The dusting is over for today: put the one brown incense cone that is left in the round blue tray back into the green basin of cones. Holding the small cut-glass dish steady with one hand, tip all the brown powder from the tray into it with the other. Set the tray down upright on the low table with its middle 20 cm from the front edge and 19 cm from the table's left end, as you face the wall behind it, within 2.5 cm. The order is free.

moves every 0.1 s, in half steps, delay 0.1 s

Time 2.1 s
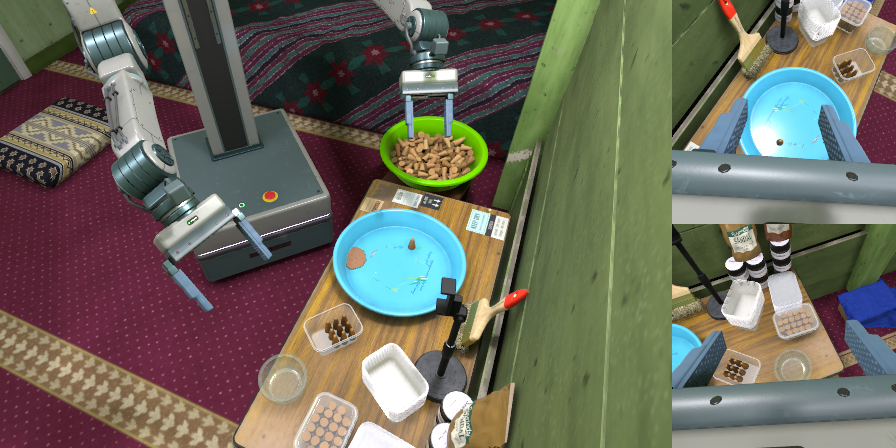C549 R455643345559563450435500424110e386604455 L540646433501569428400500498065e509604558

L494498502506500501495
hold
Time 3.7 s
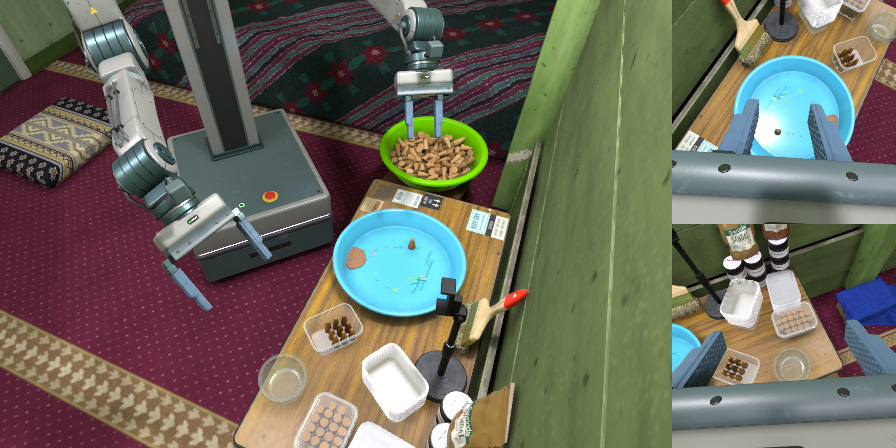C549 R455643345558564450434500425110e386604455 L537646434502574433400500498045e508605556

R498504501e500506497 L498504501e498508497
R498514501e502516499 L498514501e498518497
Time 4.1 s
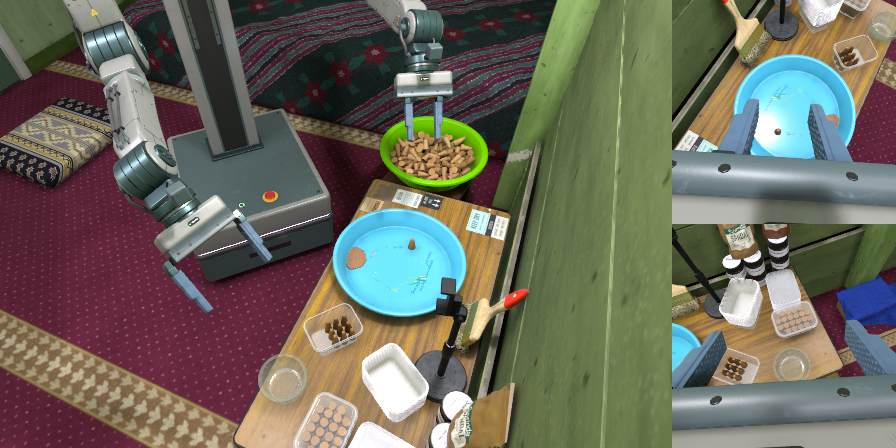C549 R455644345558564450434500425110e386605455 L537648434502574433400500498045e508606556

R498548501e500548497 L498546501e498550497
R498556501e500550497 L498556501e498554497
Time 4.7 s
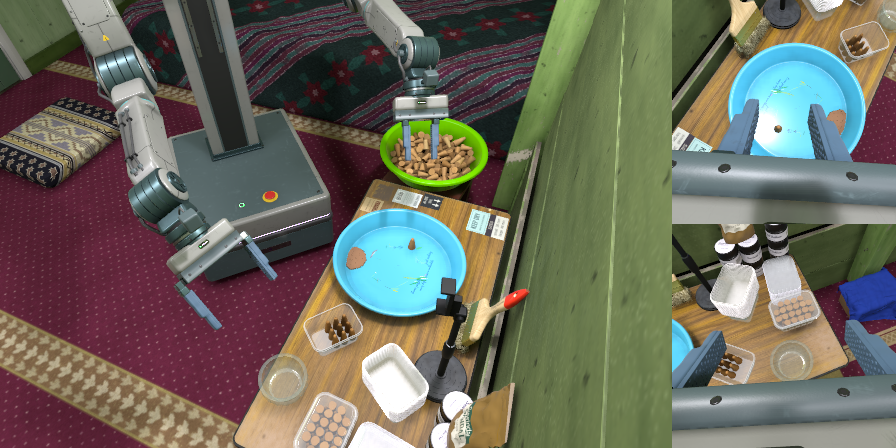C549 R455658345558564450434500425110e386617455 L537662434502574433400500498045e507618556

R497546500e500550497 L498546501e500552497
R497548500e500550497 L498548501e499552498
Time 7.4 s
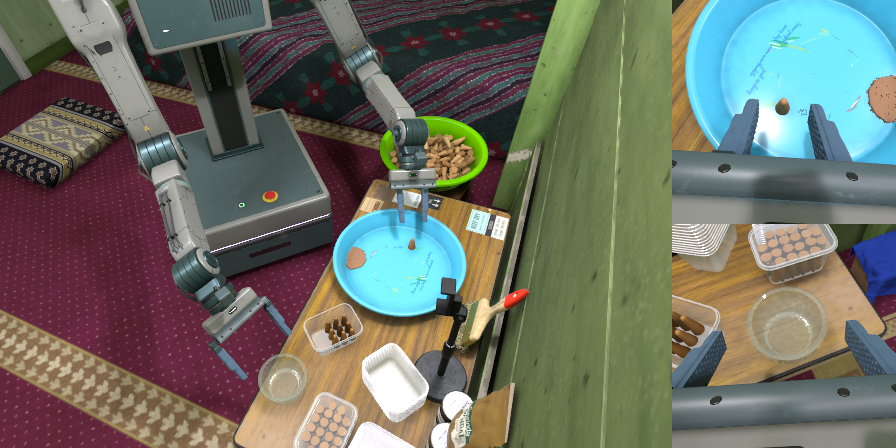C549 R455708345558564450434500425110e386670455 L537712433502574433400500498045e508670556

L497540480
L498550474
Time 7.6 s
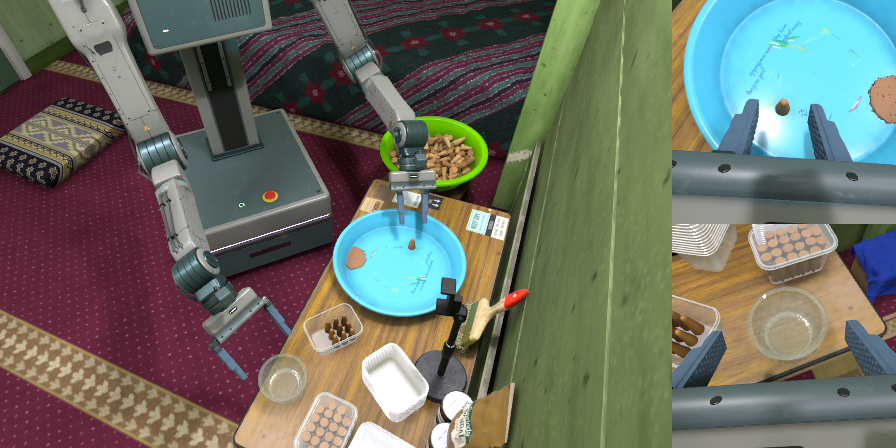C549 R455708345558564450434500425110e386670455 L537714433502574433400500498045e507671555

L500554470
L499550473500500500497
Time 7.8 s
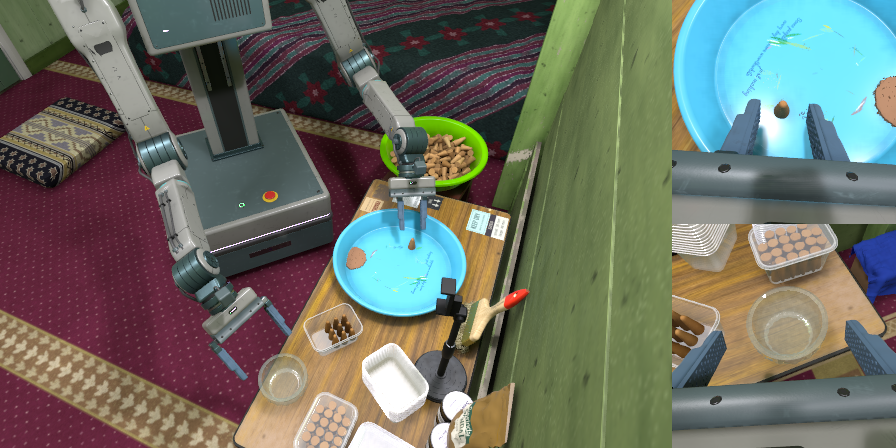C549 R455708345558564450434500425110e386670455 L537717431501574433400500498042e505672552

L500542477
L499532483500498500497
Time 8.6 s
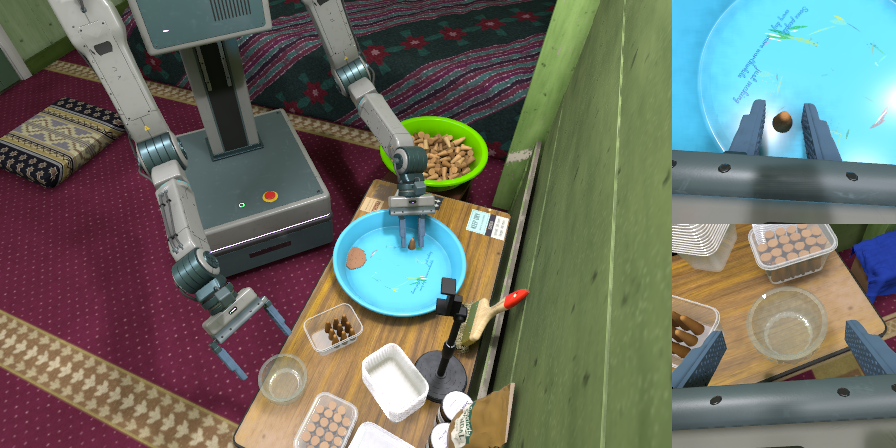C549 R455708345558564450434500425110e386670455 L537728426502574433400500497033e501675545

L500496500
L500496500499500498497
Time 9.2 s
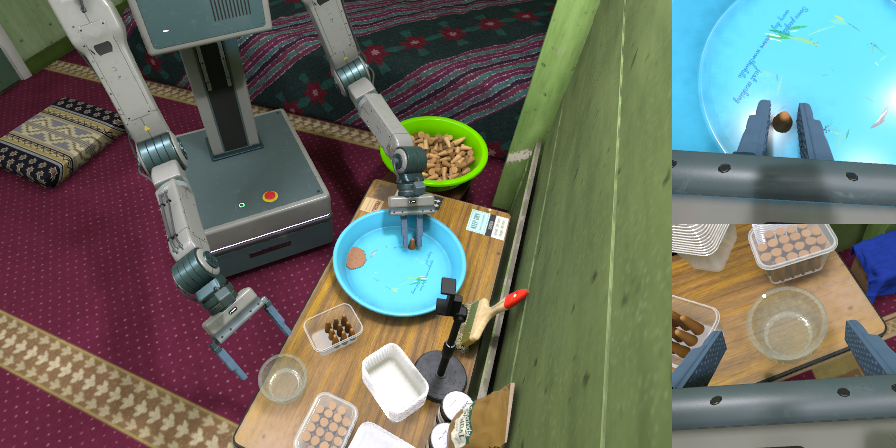C549 R455709345558564450434500425110e386670455 L537728426502574433400500497024e501675545

hold
L500496500500500500497
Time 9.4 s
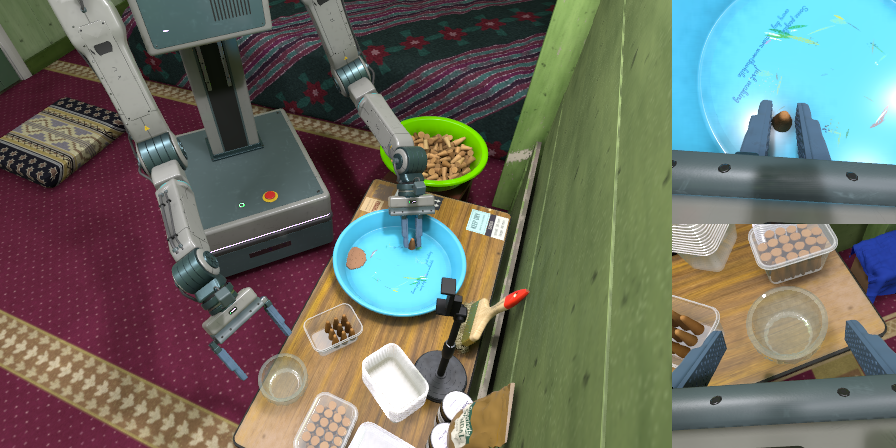C549 R455709345558564450434500425110e386670455 L537728426502574433400500497021e501675545

hold
L498496501500500500497
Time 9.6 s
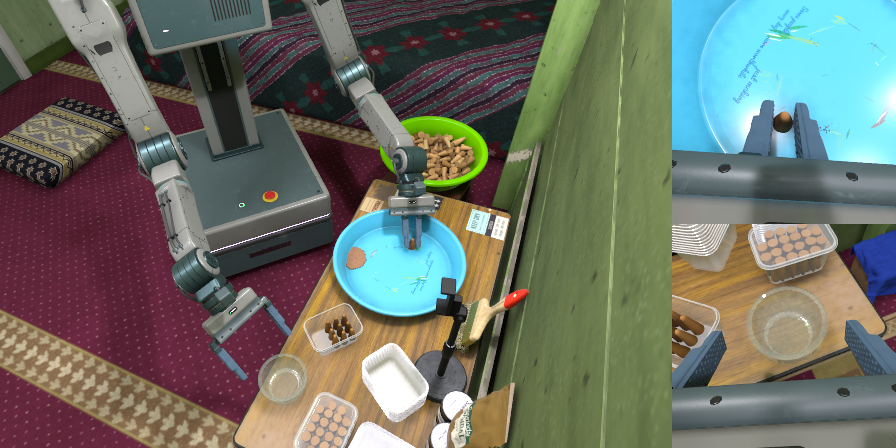C549 R455709345558564450434500425110e386670455 L537728426502574433400500497018e501675545

hold
L498498501500500500497
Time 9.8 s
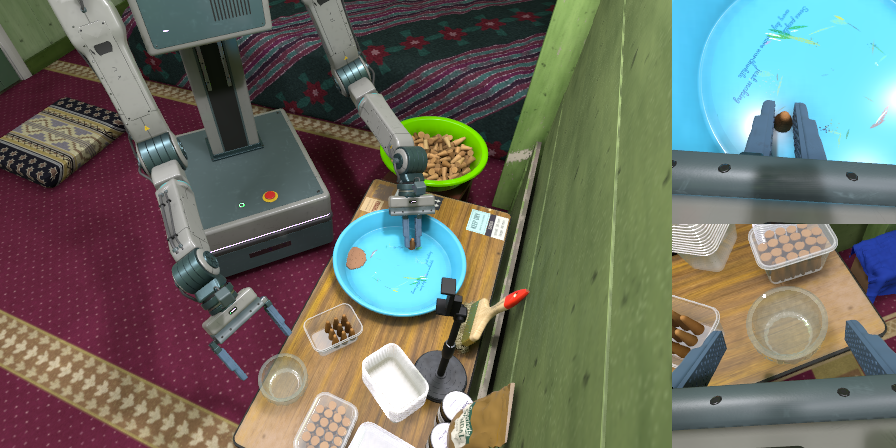C549 R455709345558564450434500425110e386670455 L537728426502575433400500497016e501675545

hold
hold
hold
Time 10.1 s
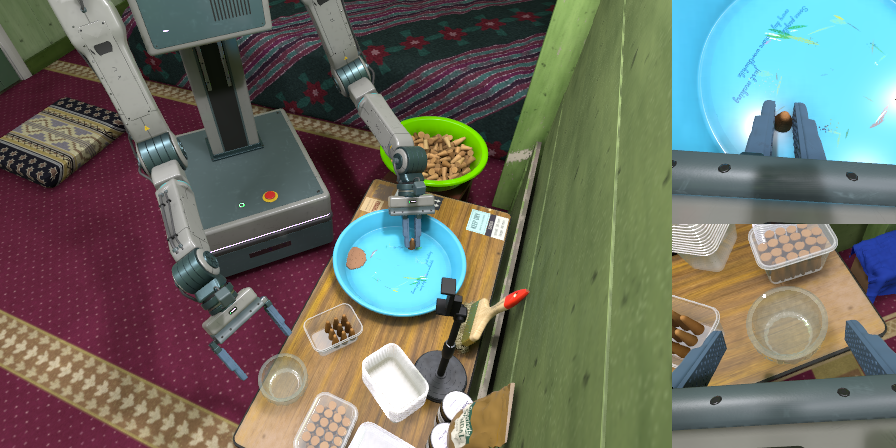C549 R455709345558564450434500425110e386670455 L537728426502575433400500497016e501675545

hold
hold
L500496500
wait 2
L500478503499502498500
L500460507497504500500
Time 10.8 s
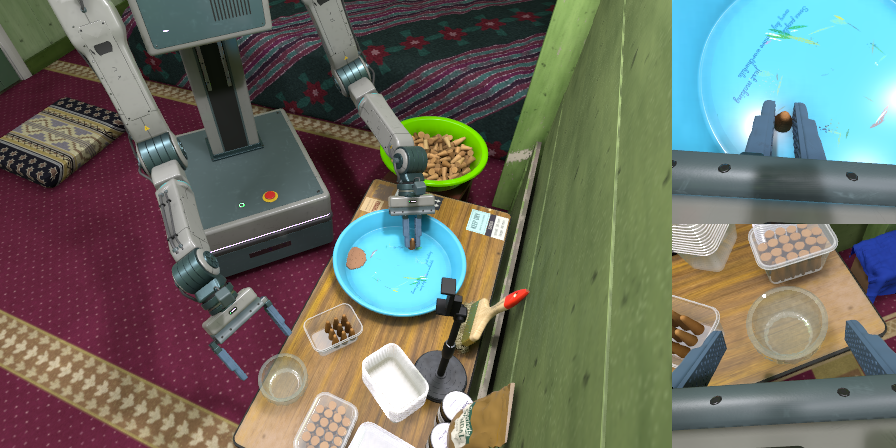C549 R455709345558564450434500425110e386670455 L537728426502575433400500497016e501675545

L503432513497508500500
L505418524496512501500
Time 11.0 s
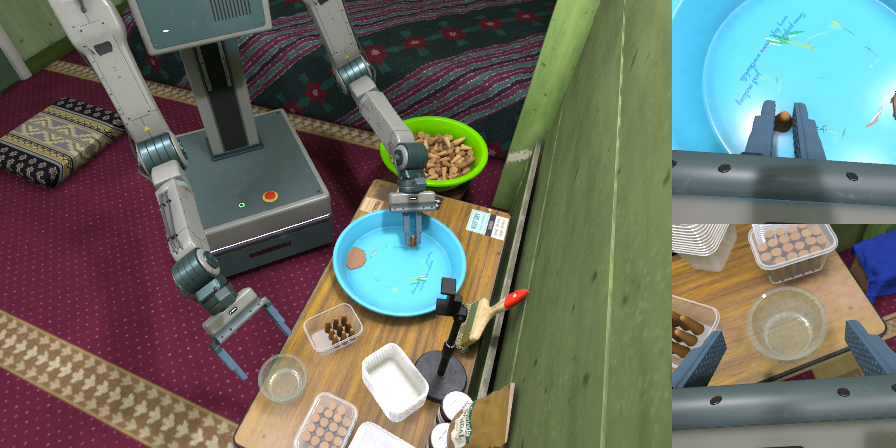C549 R455709345558564450434500425110e386670455 L537724426501574433400500498016e502674546

L511422547496514501500
L519442574494514502500
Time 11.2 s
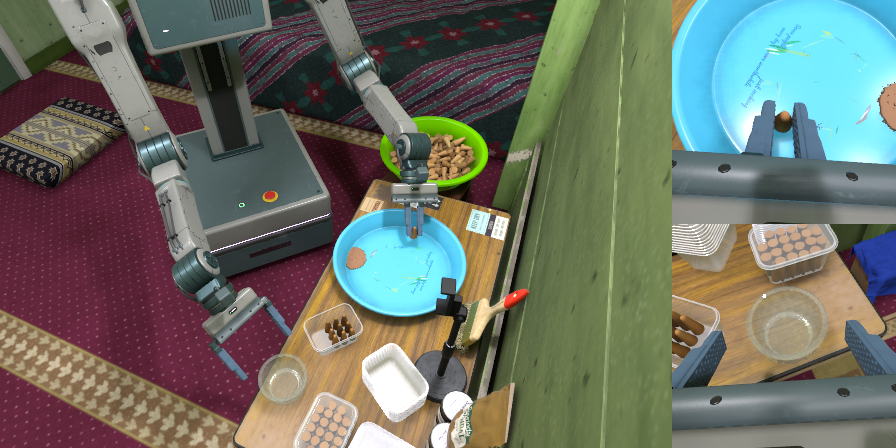C549 R455709345558564450434500425110e386670455 L538717428499573432400500502016e505673549

L527468600493514500500
L533488618493514500500
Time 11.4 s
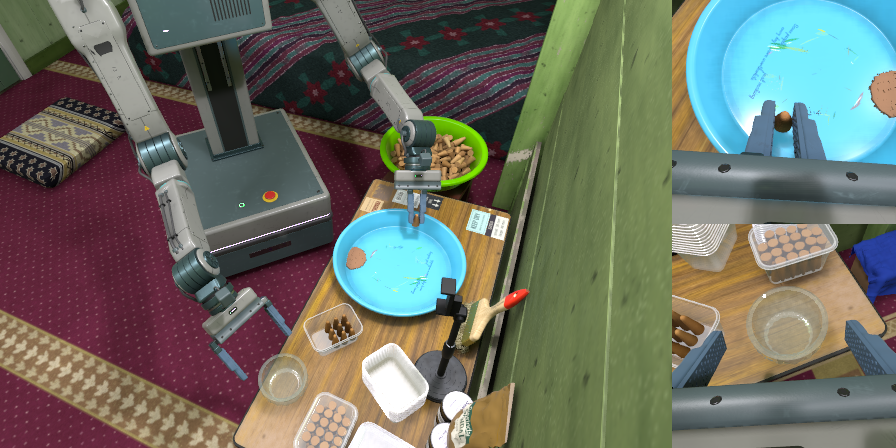C549 R455709345558564450434500425110e386670455 L539713433496573431400500505016e511669556

L536498629493516500500
L537500630493516500500
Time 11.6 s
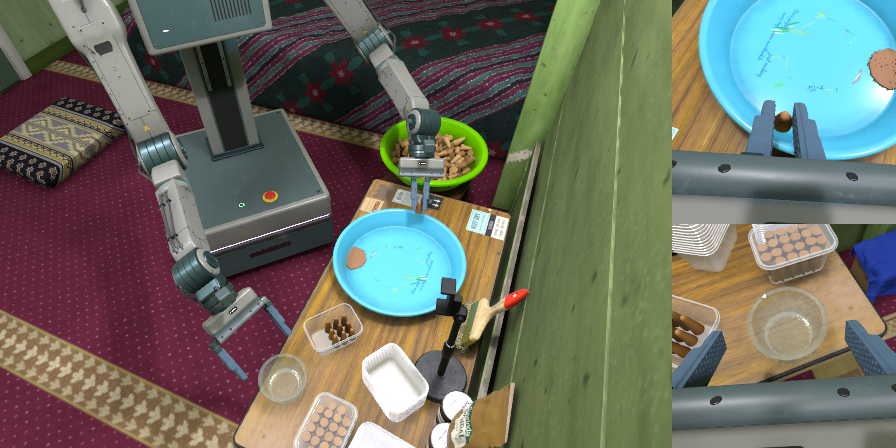C549 R455709345558564450434500425110e386670455 L543712445493571430401500510016e518662567

L537500630494516502500
L537500630496516501500
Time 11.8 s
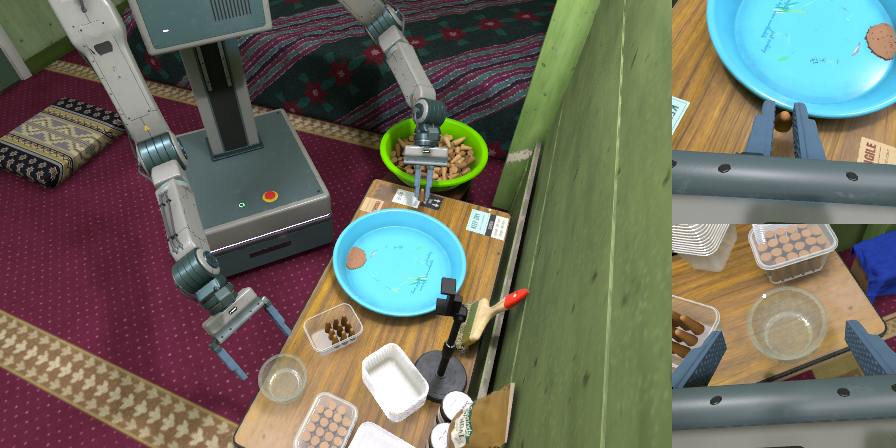C549 R455709345558564450434500425110e386670455 L545712454490570429401499514016e525653577

L537502630496516501500
L535500627493514500500
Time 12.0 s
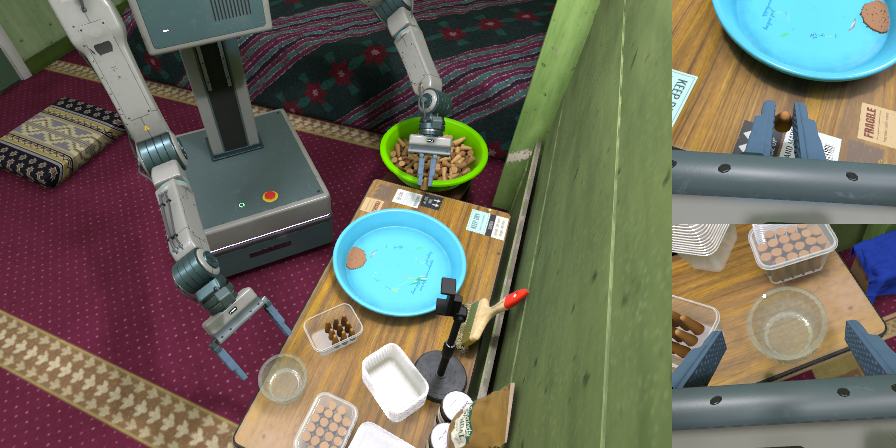C549 R455709345558564450434500425110e386670455 L549712468485568429402499520016e532642585

L534502626493514500500
L534502623493512500500
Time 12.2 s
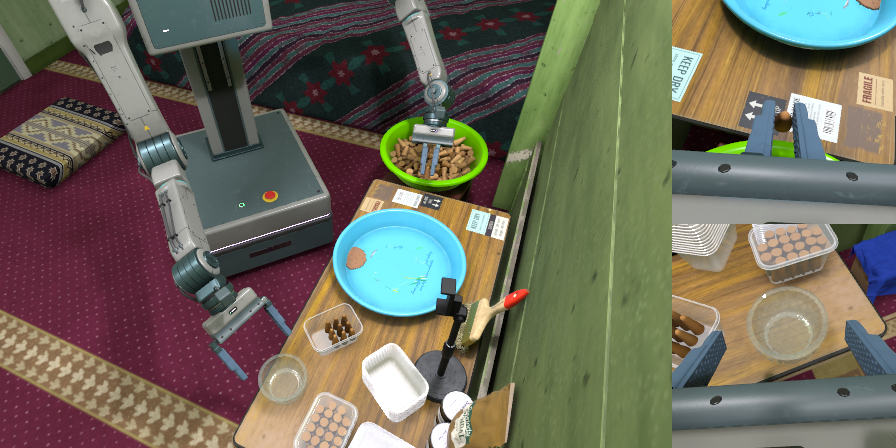C549 R455709345558564450434500425110e386670455 L551712476482567428403499523016e538630591

L533510611496512501500
L529518594496510501500
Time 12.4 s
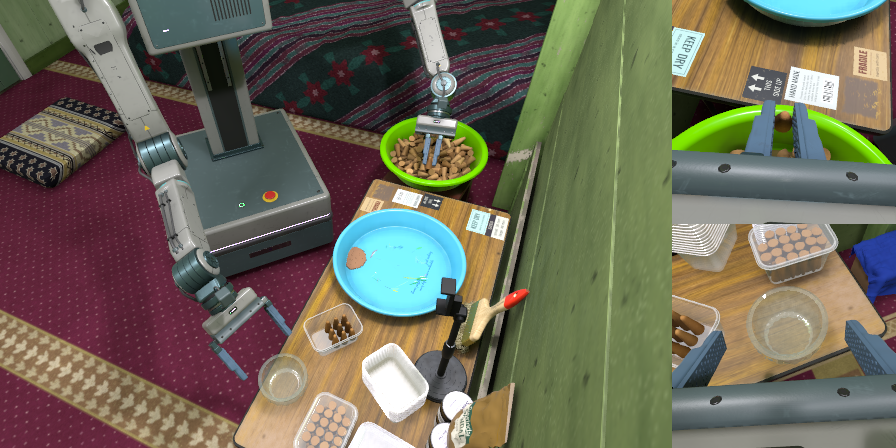C549 R455709345558564450434500425110e386670455 L555713490479566428404500528016e542620594

L521534570
L513548550497504500500
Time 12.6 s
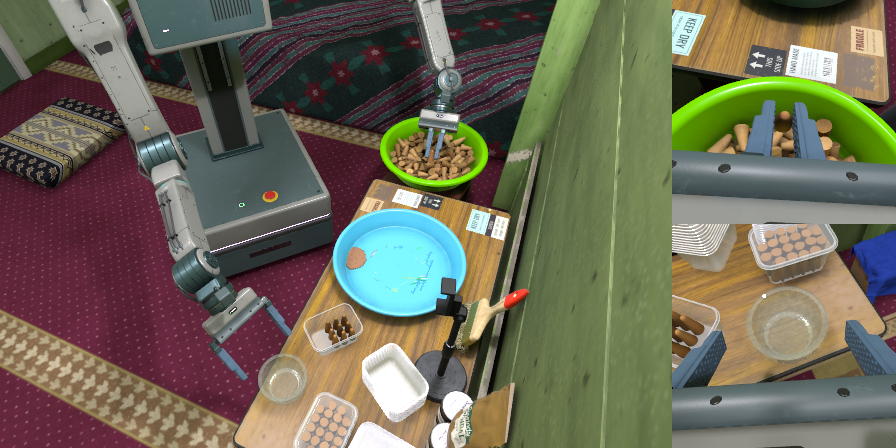C549 R455709345558564450434500425110e386670455 L557715496477565428405500530016e544615595

L508552534
L505548524
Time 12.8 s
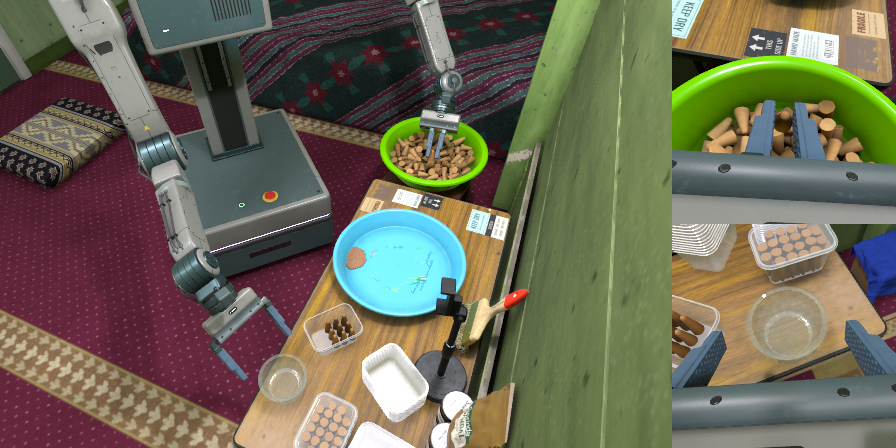C549 R455709345558564450434500425110e386670455 L559720502476564427405500532016e542618596

L503532513
hold
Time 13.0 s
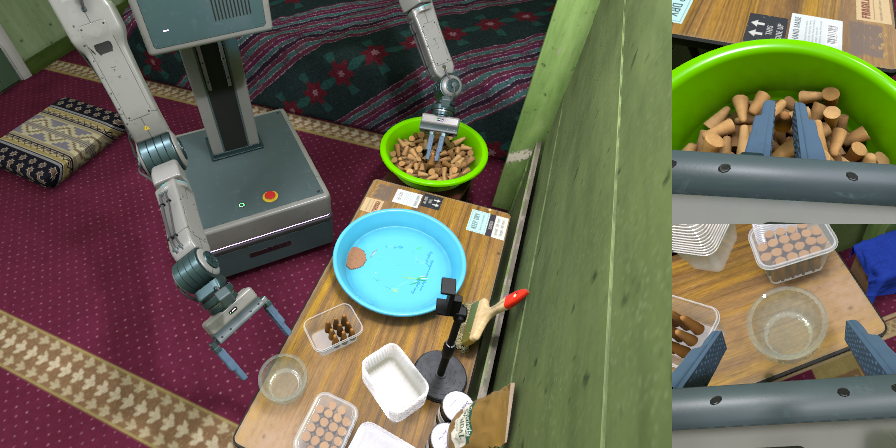C549 R455708345558564450434500425110e386670455 L559723503476564427405500532016e538623596

L498502501
hold
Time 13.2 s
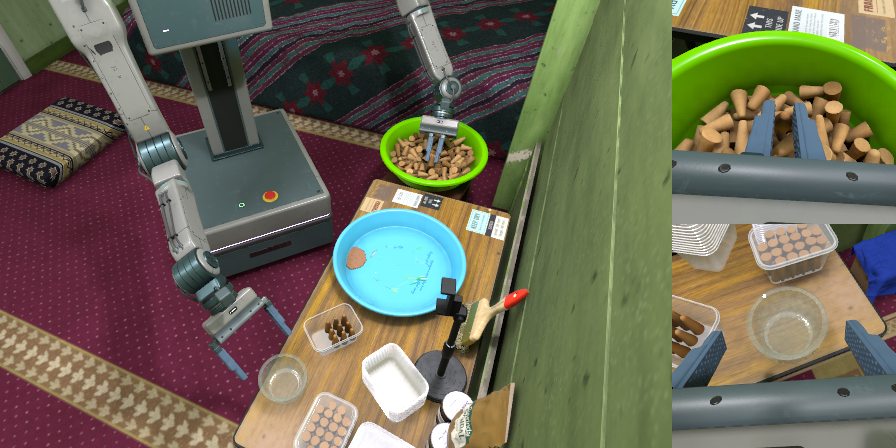C549 R455709345558564450434500425110e386670455 L559726504476564427405500532016e537626596

hold
L501504502
L501512502500500500516
L500512500
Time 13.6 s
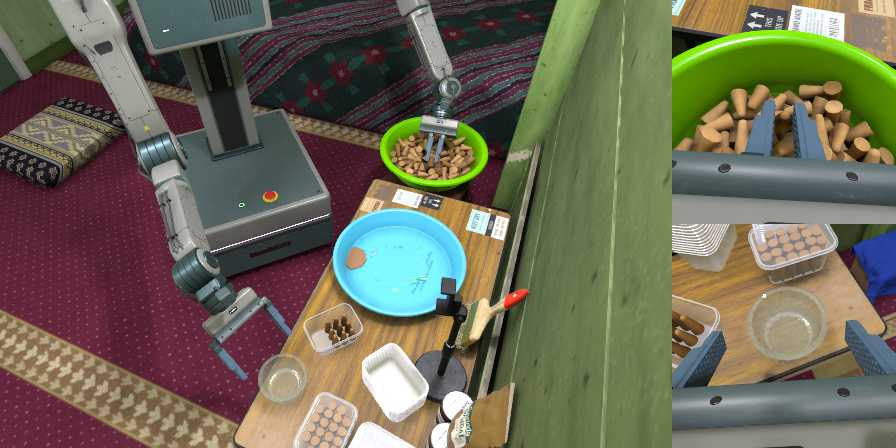C549 R455709345558564450434500425110e386670455 L560726504476564427405500532016e537626596

hold
hold
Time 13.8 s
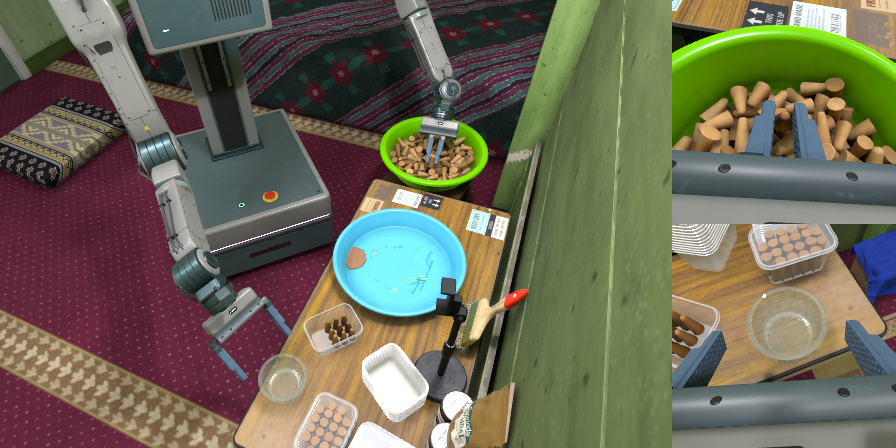C549 R455709345558564450434500425110e386670455 L560727504476564427405500532016e535628596

L498498501
hold
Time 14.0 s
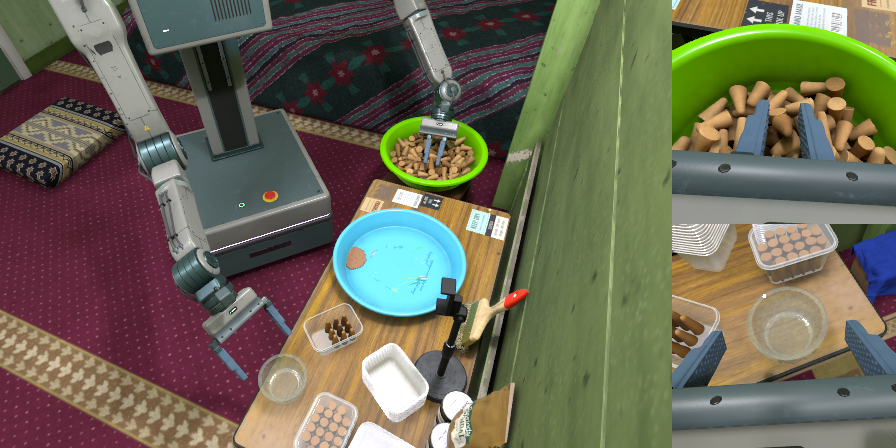C549 R455709345558564450434500425110e386670455 L560728504476564427405500532032e535628596

L498494501
L496482495
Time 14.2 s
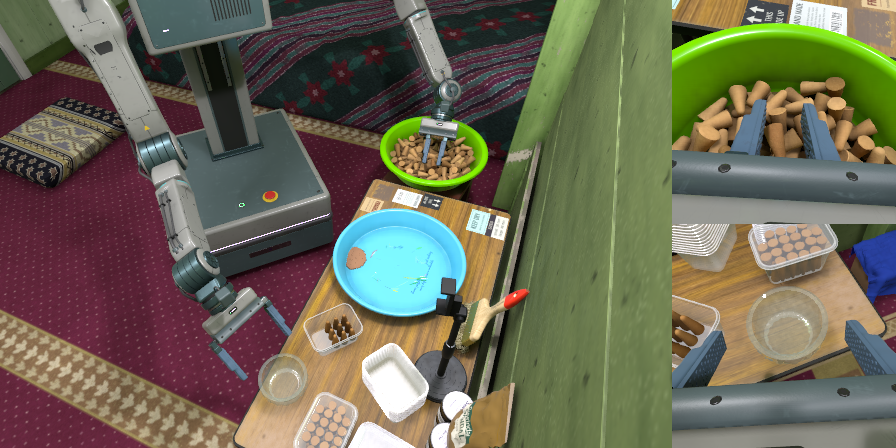C549 R455709345558564450434500425110e386670455 L560728504476564427405500532032e535628596

L494464489
L491438482
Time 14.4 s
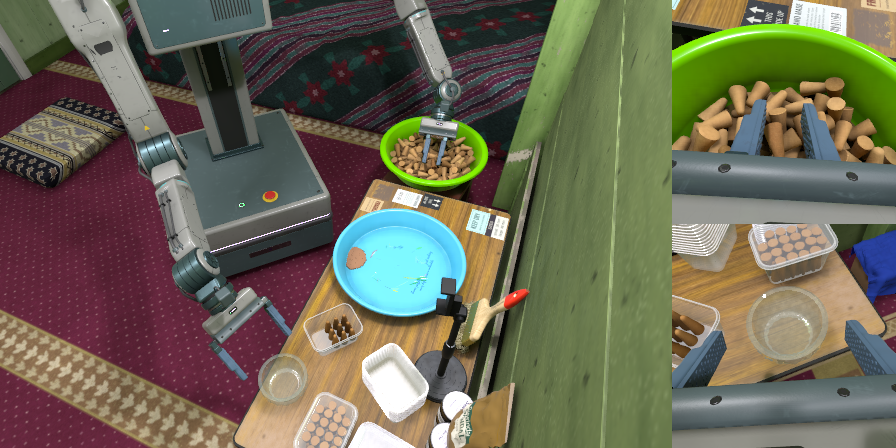C549 R455709345558564450434500425110e386670455 L559728504476564427405500532032e536628596

L486422475500498503500
L483424468500492507500
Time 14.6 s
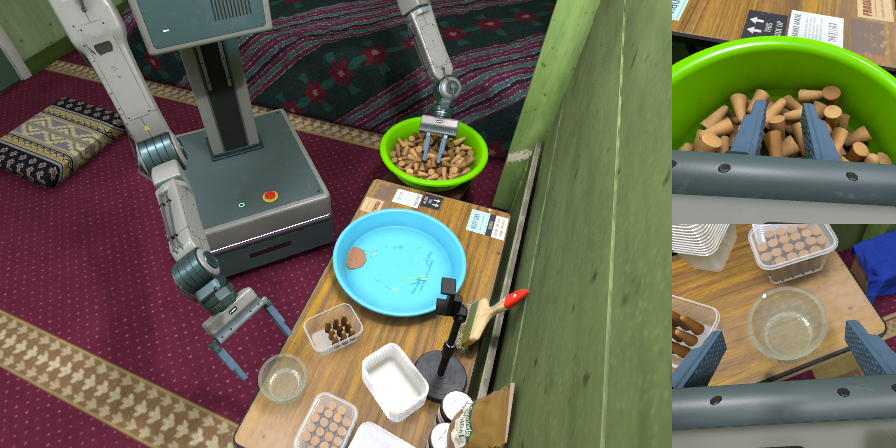C549 R455709345558564450434500425110e386670455 L559723503476564427405500532032e538623596

L479440463503484513500
L480464460505476519500
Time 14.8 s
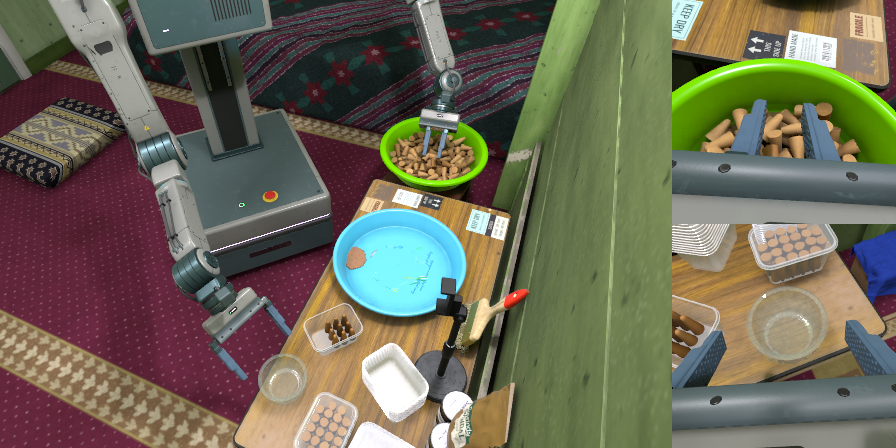C549 R455709345558564450434500425110e386670455 L558718501476564427405499531032e544615596

L481482459505470524500
L483494458505466526500
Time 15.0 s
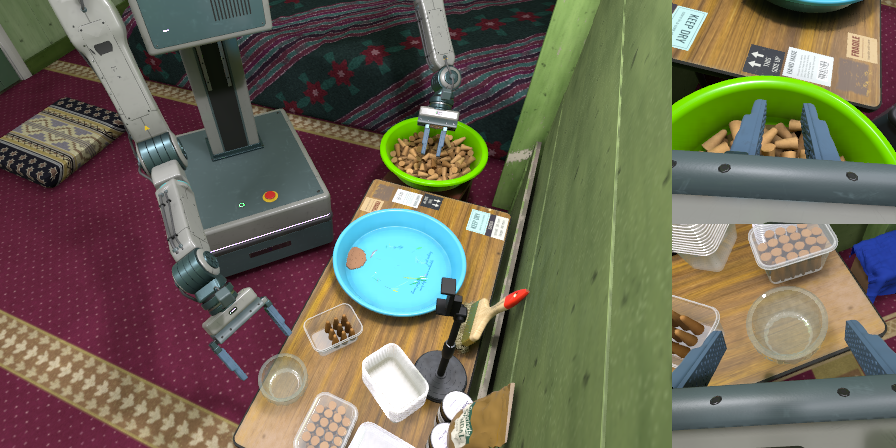C549 R455709345558564450434500425110e386670455 L556713496477564427403493524032e546612595

L481500456505464526500
L480502457506464528500
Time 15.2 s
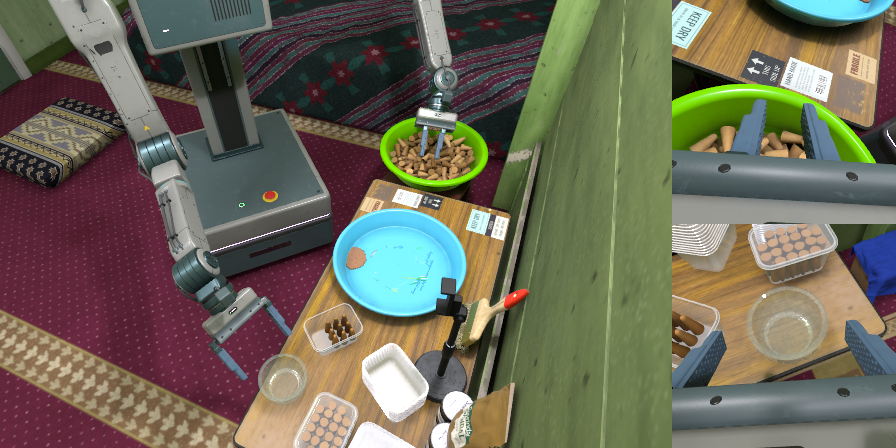C549 R455709345558564450434500425110e386670455 L555712494479564426402488517032e545614595

L478502459506466528500
L480502457505464529500
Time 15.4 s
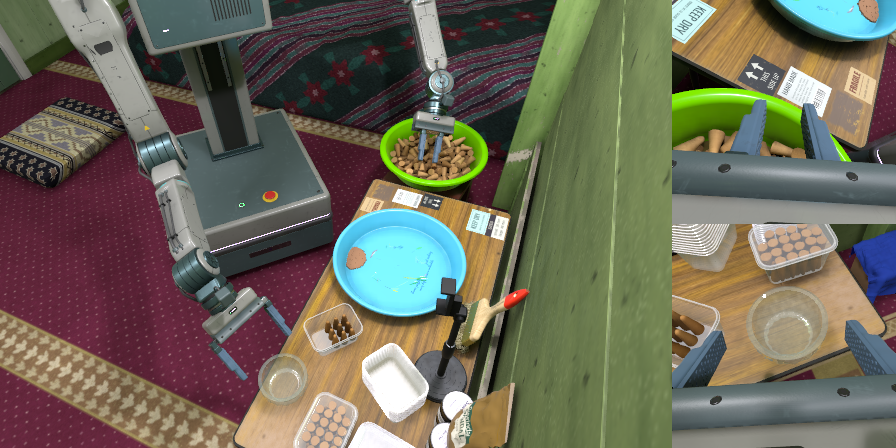C549 R455709345558564450434500425110e386670455 L553713490482564425402479506032e542618596

L480502457505464529500
L480502457506464531500
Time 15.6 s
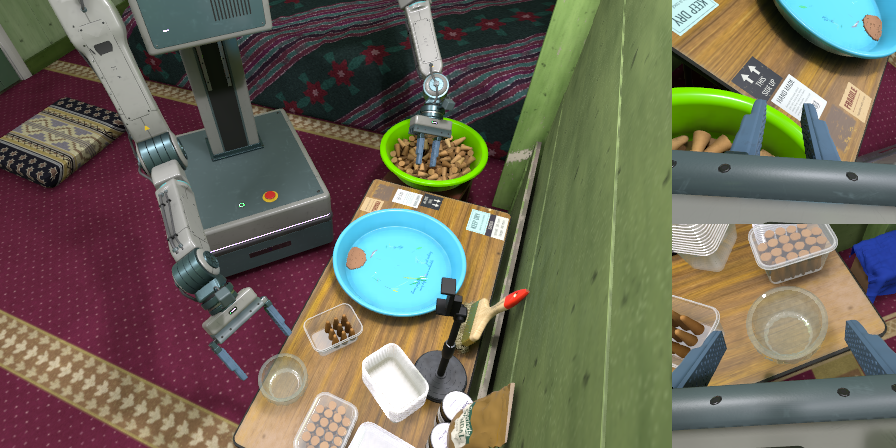C549 R455709345558564450434500425110e386670455 L551713485485563424405469493032e539623596

L481502459508464530500
L480502457508464530500
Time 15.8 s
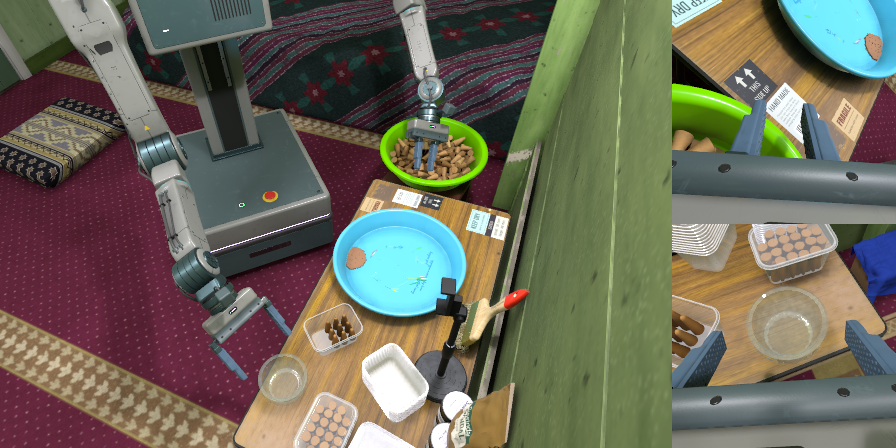C549 R455709345558564450434500425110e386670455 L549714482487563424409461483032e536627595

L480502457506464528500
L483502458506464528500
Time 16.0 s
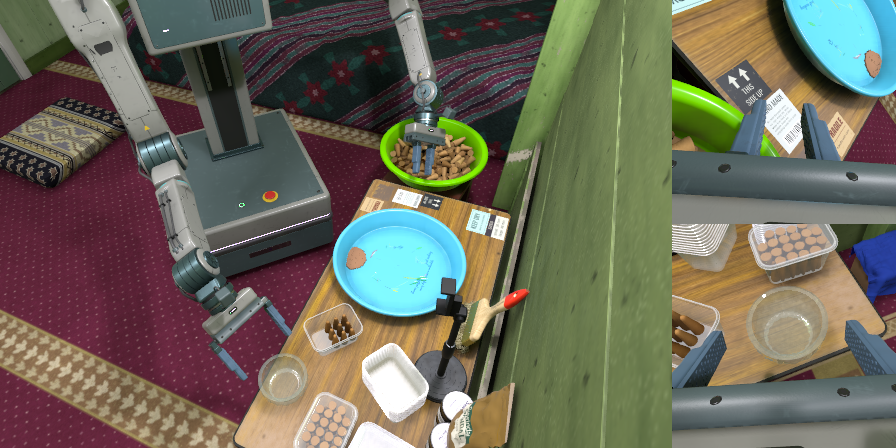C549 R455709345558564450434500425110e386670455 L548714478490564424416454473032e534632595

L481502459506464528500
L481504459506464528500
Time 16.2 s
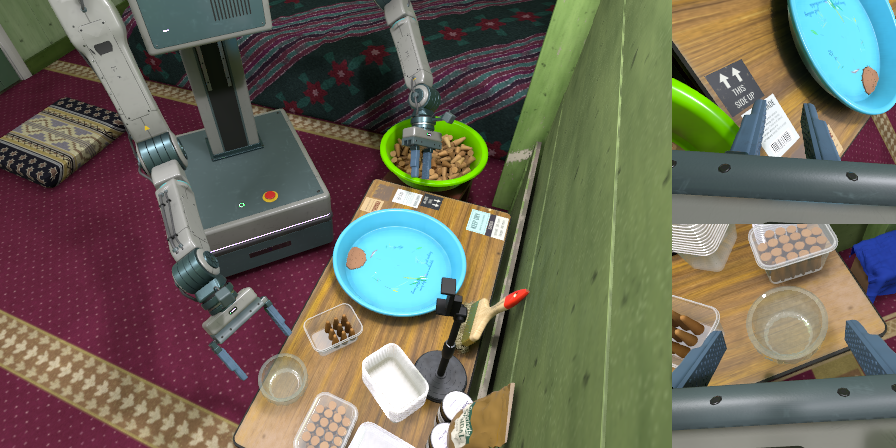C549 R455709345558564450434500425110e386670455 L546714474492565424423448463032e530636593

L481504459508464530500
L481504459508464530500
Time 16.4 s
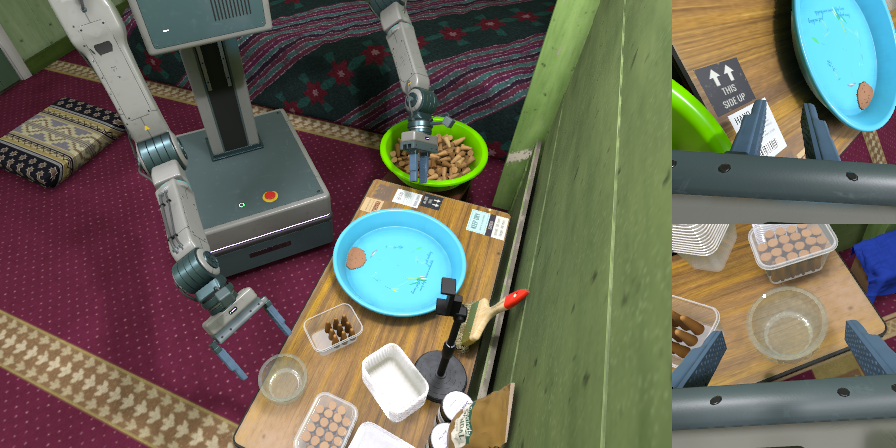C549 R455709345558564450434500425110e386670455 L545715472494565425430444457032e527641592

L481502459508464530500
L478502459505464529500
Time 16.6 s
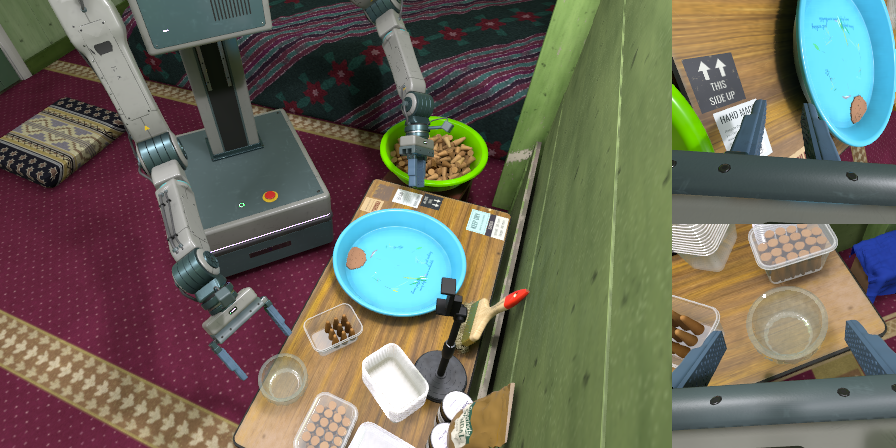C549 R455709345558564450434500425110e386670455 L543716467497567426442438446032e524645590

L478502459505464529500
L480504460506464528500
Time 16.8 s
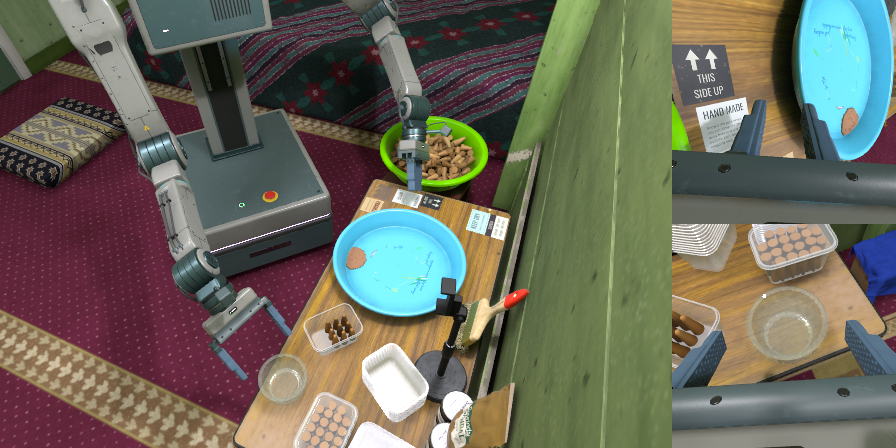C549 R455709345558564450434500425110e386670455 L541716464499568427454435440032e521650587

L481502462506466528500
L484502469505472524500
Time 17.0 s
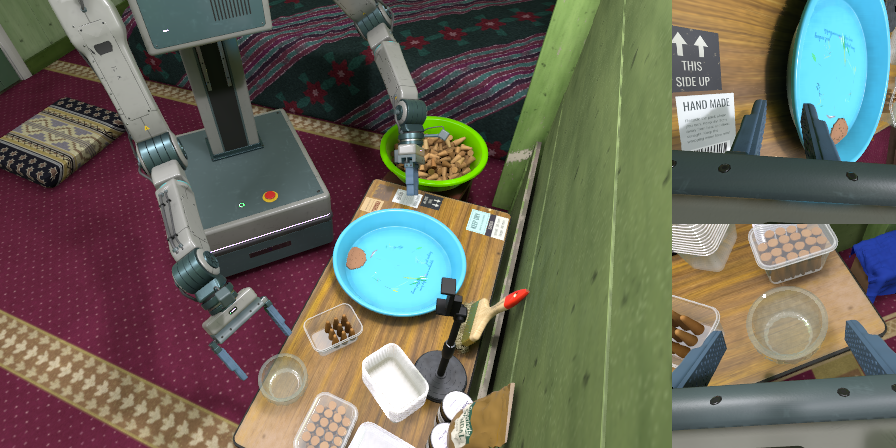C549 R455709345558564450434500425110e386670455 L540717460501569428467432435032e517654584

L487500477503480518500
L492500486502488509500
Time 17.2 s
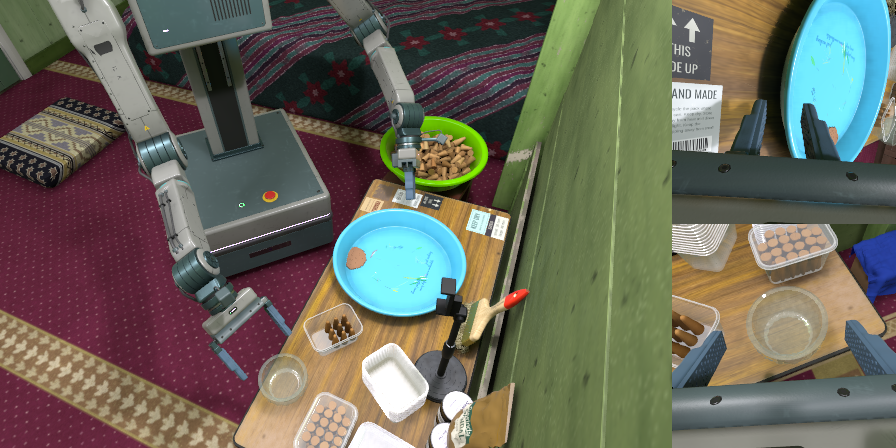C549 R455709345558564450434500425110e386670455 L539717458502570429476431431032e514658581

hold
hold
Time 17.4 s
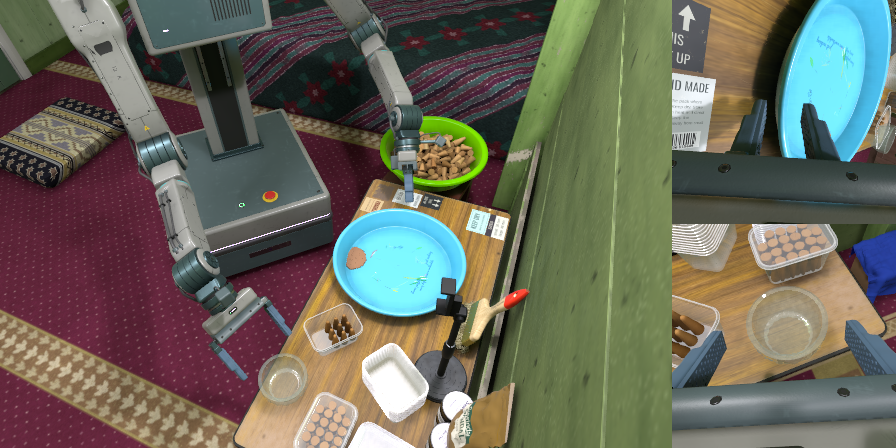C549 R455709345558564450434500425110e386670455 L538717455502571430484431429032e513659579

hold
L495506491
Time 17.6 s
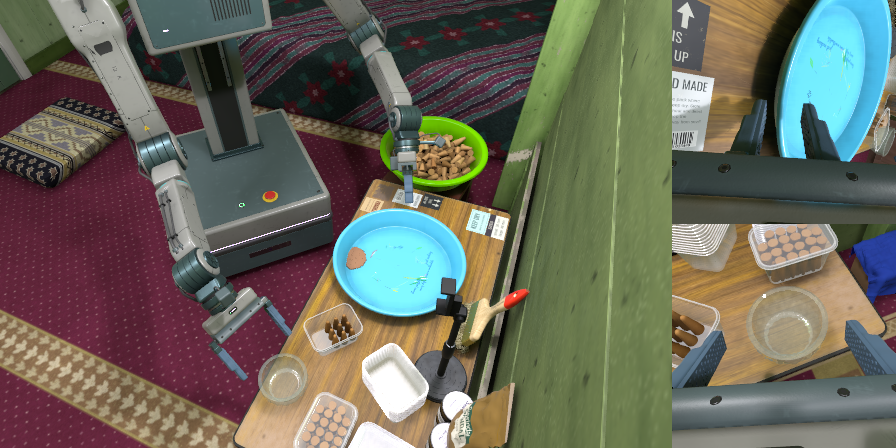C549 R455709345558564450434500425110e386670455 L537717455503571430485431429032e512660579

L494516479500500500496
L490528467
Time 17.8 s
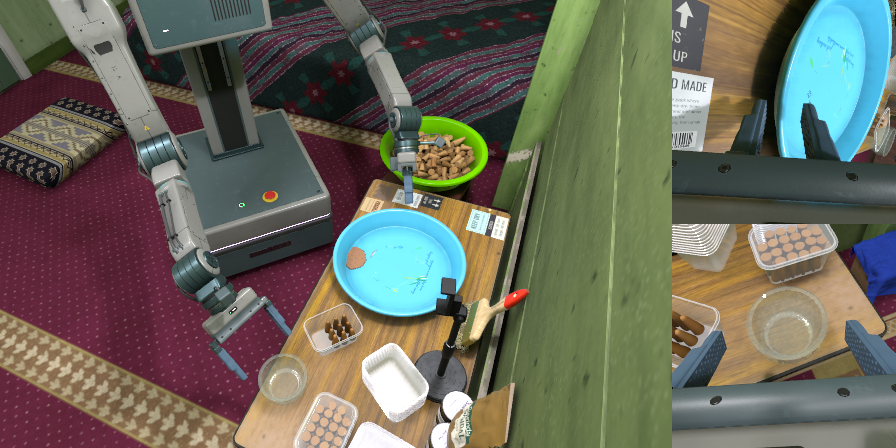C549 R455708345558564450434500425110e386670455 L537718454503571430485431429032e512660579

L491534462500500500494
L490536465
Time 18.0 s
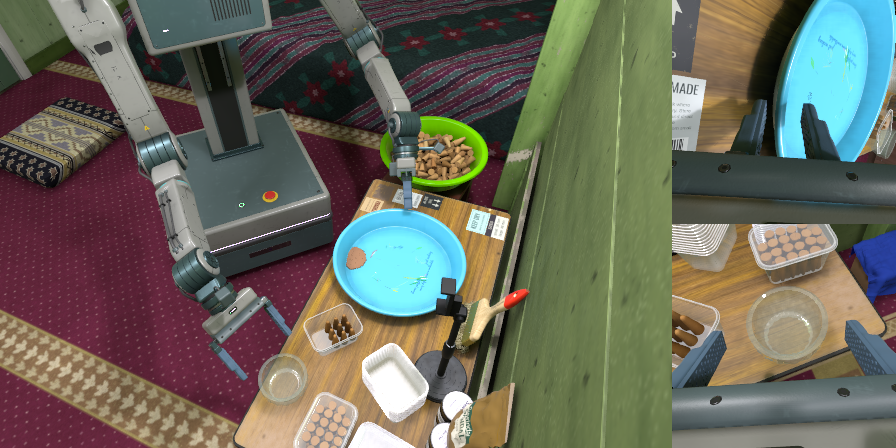C549 R455709345558564450434500425110e386670455 L536721451503571430485431429026e509663576

L492530470
L494518482
